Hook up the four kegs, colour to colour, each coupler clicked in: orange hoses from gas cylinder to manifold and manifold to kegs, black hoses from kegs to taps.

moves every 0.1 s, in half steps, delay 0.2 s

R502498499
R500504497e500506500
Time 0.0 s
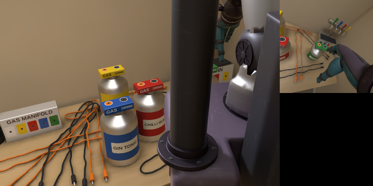C529 R559580456500600500503500600096t515488623i521606624m504606625r487607622l472604602e546456381

R500518497e500520500
R502538496e498538501
R502554496e495552507
R503564497e490560513
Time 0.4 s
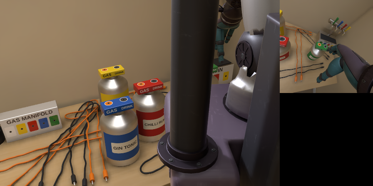C529 R559582456500600500503500600096t515488623i521606624m504606625r487607622l472604602e546457381

R502562499e490560510
R502556499e498556501
R500540497e510548487
hold
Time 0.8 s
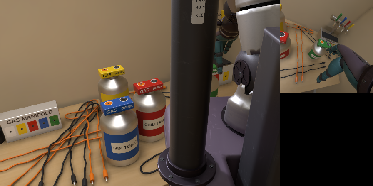C529 R559592456500600500503500600096t515488623i521606624m504606625r487607622l472604602e545466383

hold
hold
hold
R502500499
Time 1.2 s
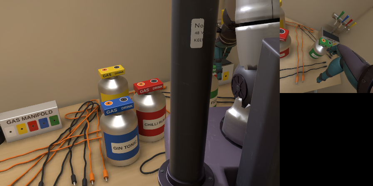C529 R559596456500600500503500600096t515488623i521606624m504606625r487607622l472604602e546472381

B502498506
B507493520
B514487537
B520481551
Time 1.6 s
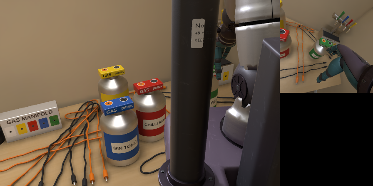C529 R558596457500600500502500600096t515488623i521606624m504606625r487607622l472604602e546472381

B525477562
B528475569
B529475572
B528476570
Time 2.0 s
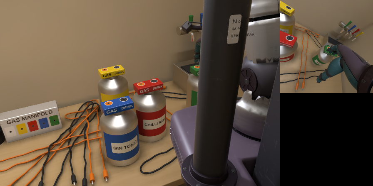C529 R548596465500600500487500599096t515488623i521606624m504606625r487607622l472604602e547472387

B525478565
B521481555
B515486542
B509491525
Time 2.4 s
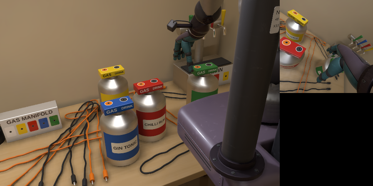C529 R531596474500600500466500594096t515488623i521606624m504606625r487607622l472604602e547472399

hold
hold
hold
hold
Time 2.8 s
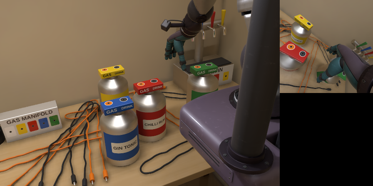C529 R528596475500600500461500592096t515488623i521606624m504606625r487607622l472604602e547472401

hold
hold
hold
hold
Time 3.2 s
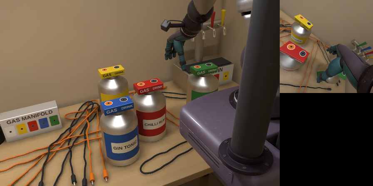C529 R527596475500600500462500592096t515488623i521606624m504606625r487607622l472604602e547472401

Rm500497500
Ri498500500m500480498r500487501l500497502
Ri496500500m501453483r500460494l502476507
Ri495500500m502444459r502439468l506444494
Rm502459454r503448451l507438465
Ri498500500m501483466r502474452l504460454
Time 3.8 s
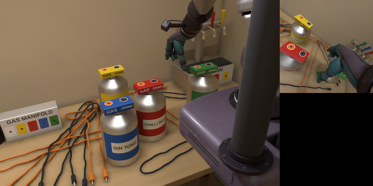C529 R527596475500600500462500592086t515488623i518605624m505572617r487579620l473590608e547472401

Rr501495473l502489463
Rr500500490l501500487
Rt500502501i499498501r500500497l501502494
R500508516500500497500t500511501i499489501
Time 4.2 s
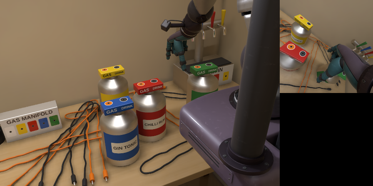C529 R527596475500600500462500592071t515488623i516605624m506543575r490540568l478538563e547472401

R495520541503500495500t500512501i500488501l500501498
R487538575507500486500t500513501i500488500
R480552605511498478500i500489500
R475564627514498473500t500504499i500487500
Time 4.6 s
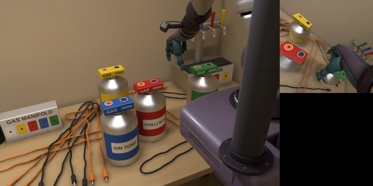C529 R527598478502600501462500592057t515497624i515594625m506543575r490540566l479539560e545473403

R474570641516498469500t500502498i500487500
R473576647519498469500t500508499i500488500
R471578651519498469500t500511500i500488500
R471580651519496469500t500511500i500488500
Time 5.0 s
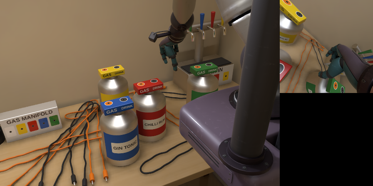C529 R524608499517598507461500592042t515504625i515579625m506543575r490540566l479539560e529484416

R471582651519496469500t500511500i500495500
R475586648517498468500t500510500i500495500
R473590647519498469500t500510500e472654583
R475596643519498469500t500501500e491662583
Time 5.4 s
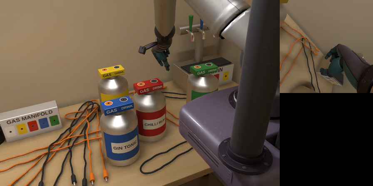C529 R520621524534593516459499591023t515518624i515568625m506543574r490540566l479539560e515505430

R476602637519498469500t501513497i502484496m500500498r500500499l500500498
R480606617517498473500t500505500i500499500m500501500r501500500l501500500
R487608591515498477500t501514497i502488496m500500499r500500499l500500499
R494598562t499499501i498508502
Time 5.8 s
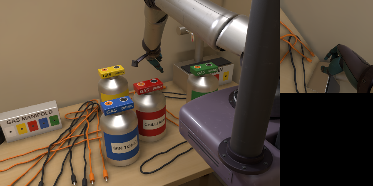C529 R516637547549584524458499591008t516528624i516559624m506543574r490540565l479539559e513529444

R499580537m500500501r500500501l500500501
R502554519i498509502
Rm500500501
Rt500499500
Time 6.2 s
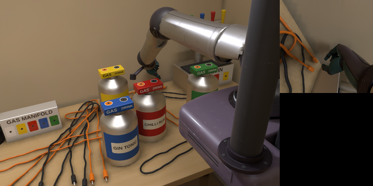C529 R515652558556578528457498590008t515530624i515563625m506544574r490540566l479539559e517553451

hold
hold
hold
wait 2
R505498496
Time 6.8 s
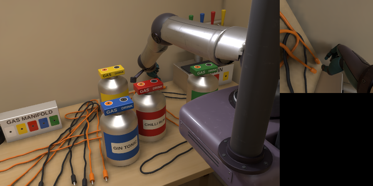C529 R515655558555578529457497590010t515529624i515565625m506544575r490540566l479539560e518558452

hold
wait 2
R506504501
R505512503502498499500
R508522504
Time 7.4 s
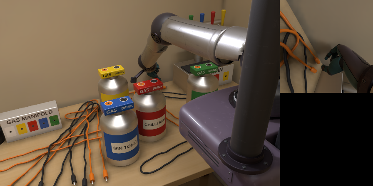C529 R515655558555578529457497590010t515529624i515565625m506544575r490540566l479539560e518558452

R507528505502496499500
R507530505
R506532501
R503528500
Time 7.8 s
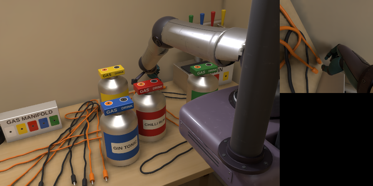C529 R516657559556577530456497590010t515529624i515565625m506544575r490540566l479539560e519561452

R502524499
R502518499
R503514497
R503508497
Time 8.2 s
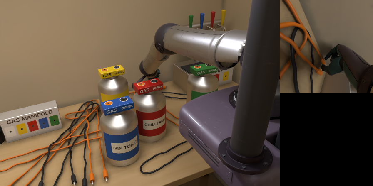C529 R516662559556577530455497589010t515529624i515565625m506544575r490540566l479539560e520567452

hold
hold
Rt502499501
hold
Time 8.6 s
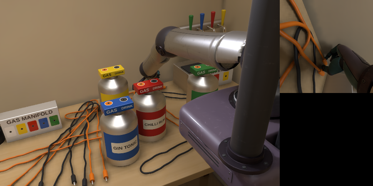C529 R516664559556577531455497589011t514529624i515565625m506544575r490540566l479539560e521569452

hold
Rt501505500i500496500
R504502499
Rt501506500i500496500
R504500499t502506500i501495500
Rt502506500
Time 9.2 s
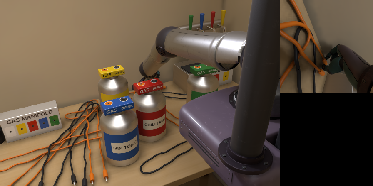C529 R516664559556577531455497589006t513531625i515562625m506543575r490540566l479539560e521569452

Rt502506498i501494498m500500499r500500499l500500499
Rt503517494i503484494m500500497r500500497l500500498
Rt504527488i505474488l501500497
Rt504529487i505473487m500500497r500500497
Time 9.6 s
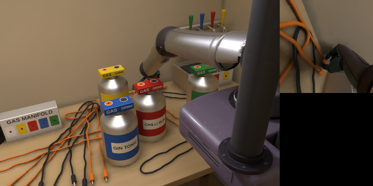C529 R516664560556577531455497589003t514534625i516560626m506543574r490540566l479539560e521569452

Rt504529487i505471486m500500497r500500497l501501497
Rm500500497r500500497
Rm500500497r500500497l500500498
Ri505472487m500500497r500500497l500500498
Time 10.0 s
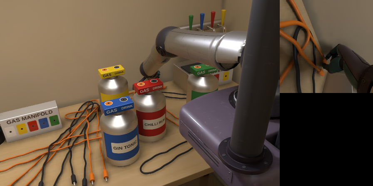C529 R516664560556577531455497589001t514536624i516560625m506544570r491540562l479540556e521569452

hold
R502488496m500500497r500501497l500501498
R501462494
R496424493t505525490i505474488m500500497l500501498
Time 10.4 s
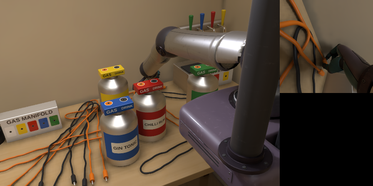C529 R516664560556577531455497589001t513536624i516560625m506544567r491540559l479540554e521569452

R490388488t503516494i503482493m500500497r499501498
R482364478t503512496i502486495
R476350471t503514496i503485495m500501498r499501499l500501499e477356475
R468344461t503518494i503482493r500502500
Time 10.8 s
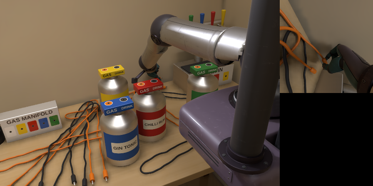C529 R515652559555577531455497589002t514535624i516560625m506544564r490541557l479541552e517559451

R462342457497498500500t503521492i504479491
R455344452497494500500t504524491i504477490
R450348448497488500500t504526489i505474488
R441352445498484501500t505529487i505472486
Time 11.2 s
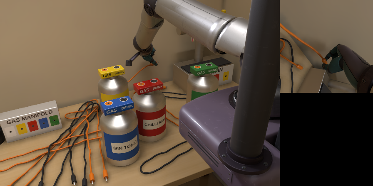C529 R509624552555577531454497589002t514535624i516559625m506545562r490543556l478542551e513530444

R433358441498480501500t504529487
R425366437498474501500
R417374434497470500500
R407388431497464500500
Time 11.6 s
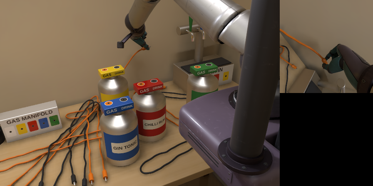C529 R500604545552578536446497584002t514535624i516559625m506545562r490543556l478542551e514514437

R396402430498458501500
R388422427498452501500
R379440426498446501500
R378460424496442501500
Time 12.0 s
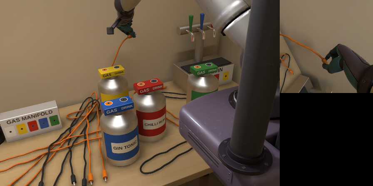C529 R483586534543578545430498572002t513535624i516559625m506545562r490543556l478542551e519499428

R378478424496440501500
R379498423496438501500
R381516419497438503500
R386536415497440503500
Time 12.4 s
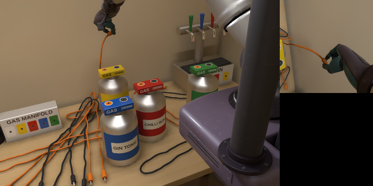C529 R463580523527579555411499546002t513535624i516559625m506545562r490543556l478542551e524493425

R392552410497444500500
R399564407497448500500
R406574402497450500500
R415582397497454503500
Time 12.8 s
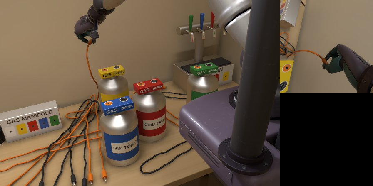C529 R441588508507580560401500511002t513535624i516559625m506545562r490543556l478542551e526498432

R422590393498458501500t505525490i505475489r500500499
R428596391498462501500t505522491i504477490
R432600390497466500500t504514496i502485495
R440604389497470500500t504513496i502487495
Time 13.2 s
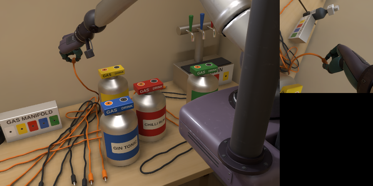C529 R428600493493580559401500489002t513535624i516559625m506545562r490543556l478542551e522503434

R445604387497472500500e407548447
R450606386500476500500e399550428
R453610386500478500500e399558422
R459616394500482500500e405574426
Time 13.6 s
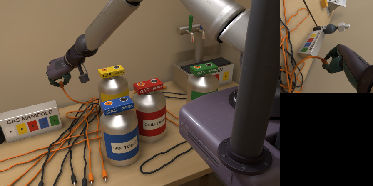C529 R415619473483581556404500471003t513534624i517560625m506545562r490543556l478542551e506512427

R465626407500486500500
R473626436
R485618476t506516495i502486495
R496594514t506514496i501487496
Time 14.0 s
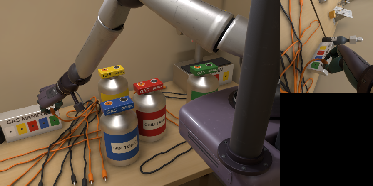C529 R409636459479581554407500463003t512534624i517559625m506545562r490543556l478542551e495521418

R505568537t507517494i502485494
R508540538t507520493i502482493
R508518525t507523491i503479491
Rt506521492i502481492
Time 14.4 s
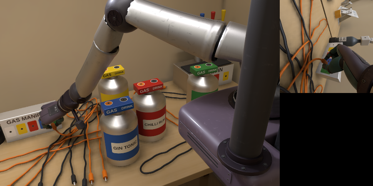C529 R408652460478581554407500462003t513534624i517559625m506545562r490543556l478542551e489536417

Rt505518493i502484494
Rt504516495i502487496
Rt504514495i502488496
hold
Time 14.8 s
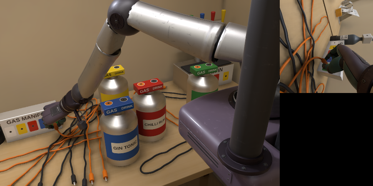C529 R408653463478581554407500462003t514534624i516559625m506545562r490543556l478542551e490538420

Rt505516495i503485495
Rt504514496i502487496
hold
Ri501487495
